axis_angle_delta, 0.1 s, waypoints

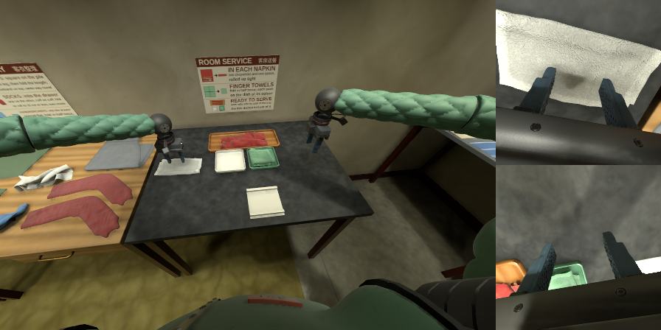R 682 -368 962, 0 0 -100, -100 1 0, 59. L 772 274 857, 0 0 -100, 4 100 0, 55. Base. Head -7 46. Camera 143 -11 1441, 69 -8 -72, -12 -99 0

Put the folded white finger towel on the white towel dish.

right position: 0.0 -0.1 0.0; rotation: 0.11 -0.97 -0.21 0.8
left position: 0.1 0.0 -1.0; rotation: -0.14 -0.22 0.97 1.9
head: -0.1 0.0
